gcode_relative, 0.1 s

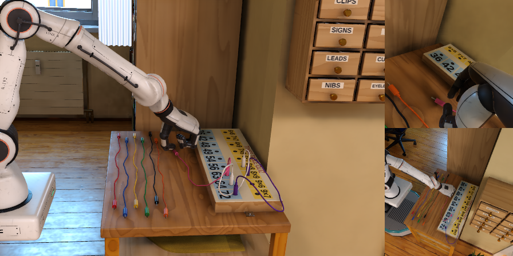R 593 219 803, -7 20 -98, 95 33 0, 3, tips 25 49 155, 25 85 156, 9 61 105, -14 57 94, -30 55 85. Base. Camera 454 -1250 1438, 12 93 -35, 99 -11 5

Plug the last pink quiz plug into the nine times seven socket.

G91 G1 X-0.1 Y2.3 Z-4.6 A0.4 B0.1 C1.3 S3.5
